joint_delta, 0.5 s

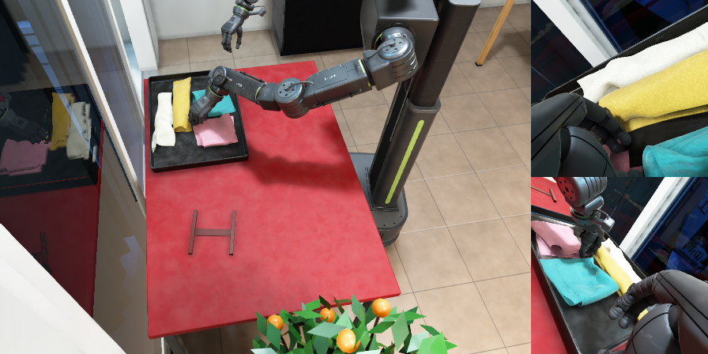R joints 63 54 -75 87 107 -39 -30, 571 -192 117, 1 27 -96, 67 72 21, 30, tips 12 18 104, 20 61 105, 5 61 105, -9 34 56, -18 33 50. L joints 64 10 -83 52 26 -68 95, 674 98 18, 10 -5 -99, -80 -59 -5, 25, tips 13 -21 104, 20 -58 105, 5 -57 105, -9 -34 55, -18 -33 50. Torso joints 702. Base. Camera 397 1180 1161, 2 -59 -81, -100 -4 1

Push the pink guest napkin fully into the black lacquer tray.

R500499500499500500500499t500500500i500500500m500500500r500500500l500500500 L502494502479502512491490t499495500i500504500m500505500r500500500l500500500 B500500500
